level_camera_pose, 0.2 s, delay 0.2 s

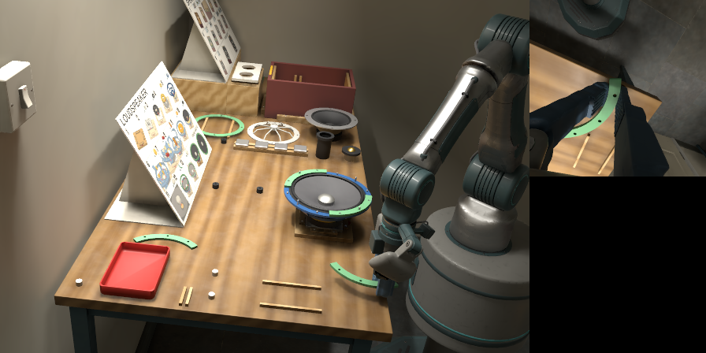R 301 730 876, 1 100 1, 7 1 -100, 16. Base. Camera 762, 4 49 87, 100 -8 0
R575682469501600501507501400016 B500500500

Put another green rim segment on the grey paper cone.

R575679470500600501510500401013
